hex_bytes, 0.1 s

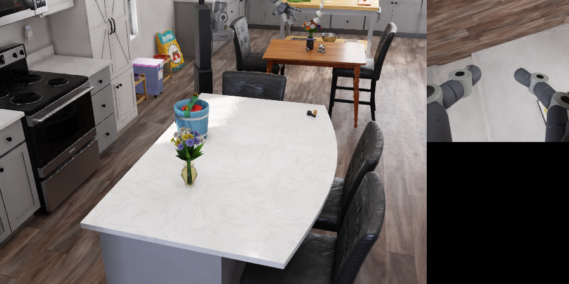R 632 822 3732, 66 74 -13, 47 -28 84, 45, tips 0 -35 176, 30 122 159, 0 33 178, -30 124 157. Base. Camera 1234, -1 46 89, 100 1 0

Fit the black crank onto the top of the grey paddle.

800800800800800800B378008008008008008008008008008008008009177FD7AE
